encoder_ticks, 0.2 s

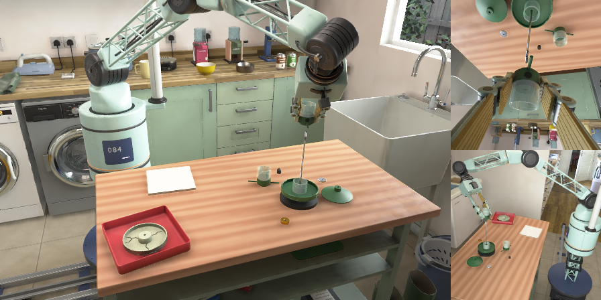R joints -28 57 50 32 102 50, 734 567 316, -62 26 -74, -39 -92 1, 49. Torso joints 164. Camera 1646 1 703, -85 28 -44, 31 95 0
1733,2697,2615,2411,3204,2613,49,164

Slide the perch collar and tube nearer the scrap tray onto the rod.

1735,2704,2629,2421,3182,2602,39,164
